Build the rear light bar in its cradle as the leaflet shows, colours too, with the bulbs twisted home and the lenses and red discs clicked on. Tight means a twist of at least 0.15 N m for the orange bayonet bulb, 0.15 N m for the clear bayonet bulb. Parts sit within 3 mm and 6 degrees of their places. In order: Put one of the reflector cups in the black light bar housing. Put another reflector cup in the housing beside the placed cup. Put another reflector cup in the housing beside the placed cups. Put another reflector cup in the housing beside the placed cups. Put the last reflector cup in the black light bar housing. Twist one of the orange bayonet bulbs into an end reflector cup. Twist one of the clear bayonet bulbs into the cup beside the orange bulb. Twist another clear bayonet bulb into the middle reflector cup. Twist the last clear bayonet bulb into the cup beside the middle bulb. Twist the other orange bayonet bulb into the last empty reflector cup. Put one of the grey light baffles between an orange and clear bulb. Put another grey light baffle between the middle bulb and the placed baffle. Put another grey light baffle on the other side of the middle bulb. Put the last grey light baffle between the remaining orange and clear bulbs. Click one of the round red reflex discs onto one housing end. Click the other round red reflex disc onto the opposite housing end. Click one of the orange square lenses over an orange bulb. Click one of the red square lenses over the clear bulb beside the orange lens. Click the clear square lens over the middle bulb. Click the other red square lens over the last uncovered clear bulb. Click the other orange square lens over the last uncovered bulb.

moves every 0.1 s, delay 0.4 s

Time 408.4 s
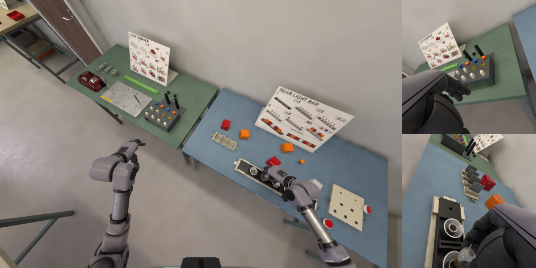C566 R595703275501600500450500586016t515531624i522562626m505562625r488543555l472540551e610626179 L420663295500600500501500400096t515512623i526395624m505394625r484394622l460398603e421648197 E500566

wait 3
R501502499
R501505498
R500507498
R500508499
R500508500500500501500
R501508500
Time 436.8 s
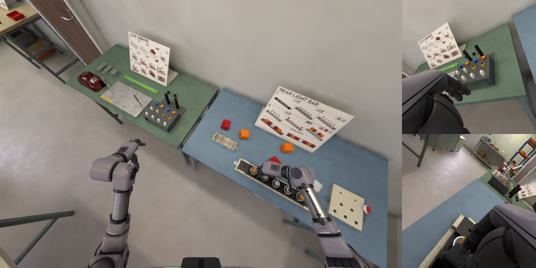C566 R588704280495600502409495541000t515541624i521554625m505552625r488543556l472540551e608632195 L420663295500600500501500400096t515512623i526395624m505394625r484394622l460398603e421648197 E500566

hold
Rt502521491i499488495m500489494
Rt501507497i500496498m500496498
Rt500499500i500501500m500501500
hold
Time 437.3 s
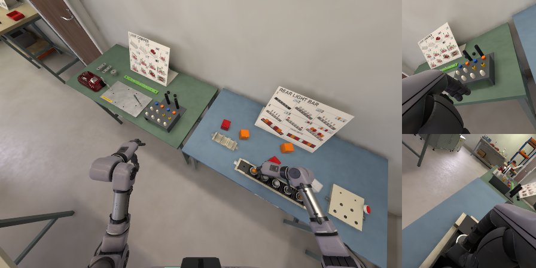C566 R588706279495600502409495541000t515541624i521554625m505552625r488543556l472540551e607633196 L420663295500600500501500400096t515512623i526395624m505394625r484394622l460398603e421649197 E500566

Ri500501500m500501500
Rt500499500m500501500
Rt500498500i500503500m500503500
Rt500493500i501507500m500509500r500499503l500499502
Rt500489500i501510500m500513500r500499505l500499504
Rt500488500i501511500m500518500r500499505l500499504
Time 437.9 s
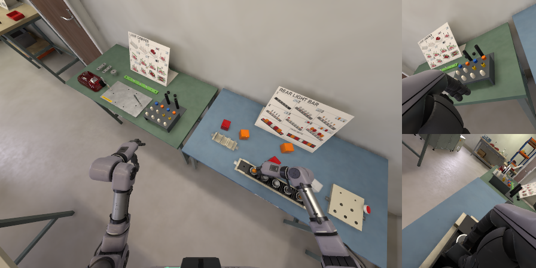C566 R588706279495600502409495541001t515539624i521556625m505554625r488543556l472540551e607633196 L420663295500600500501500400096t515512623i526395624m505394625r484394622l460398603e421648197 E500566

Rm500517500r500499505l500499505
Rt499490501m500515501r500499505l500499504
Rt499489502i500503501m500514503r500499504l500499504
Rt499487502i500503501m500513504
R499500499t499486502i500504501m500513504
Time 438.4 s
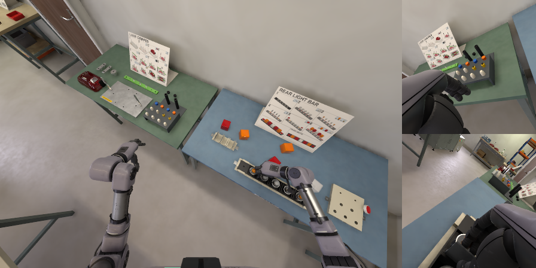C566 R588706280495600502409495541018t516532623i522566625m505564623r488542561l473539555e607633196 L420663295500600500501500400096t515512623i526395624m505394625r484394622l460398603e421648197 E500566

R499493499t499485502m500514505r500500501
R499483499t499484502i500504501
R498469502t499487501i500501500
R494460508t500497500i500499500m500496500
R484470524500501500500t500506500m500490499
